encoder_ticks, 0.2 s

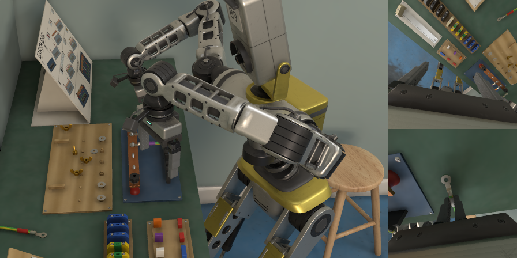R joints 73 132 -96 124 -87 84 16, 83 -491 27, -25 11 -96, -42 -91 0, 11. L joints 131 19 -100 85 -52 97 -114, 401 46 311, 0 0 -100, 0 -100 0, 110. Torso joints 337. Base. Camera 984 928 1152, -50 -64 -58, -81 59 4
2882,3548,951,3461,1060,3001,2227,11,3540,2259,909,3018,1460,3154,747,110,337,0,0,2048

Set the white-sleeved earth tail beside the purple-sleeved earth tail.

2886,3549,1036,3496,1107,3069,2272,8,3539,2260,909,3019,1460,3153,747,110,338,0,0,2048
